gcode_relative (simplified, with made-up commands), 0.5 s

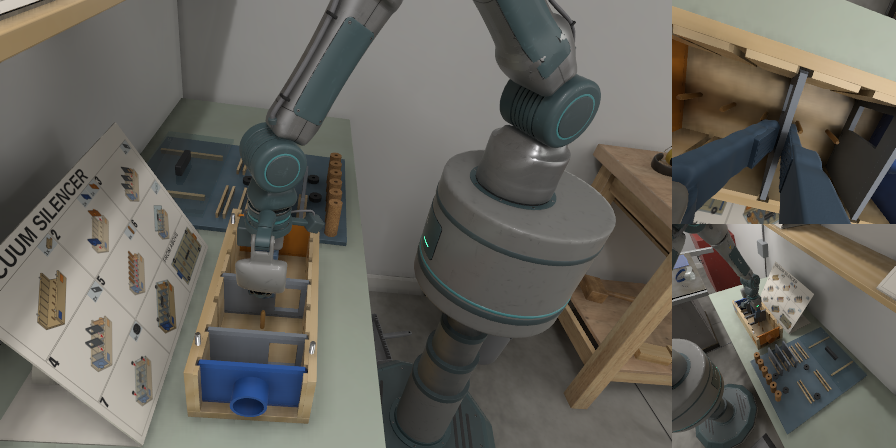R 465 291 85, -1 0 -100, -15 99 0, 8. Base. Camera 353 820 621, 2 -81 -58, -98 -12 14

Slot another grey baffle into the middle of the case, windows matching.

G91 G1 X-0.9 Y-0.3 Z-2.5 A0.0 B0.0 C0.0 S23.0
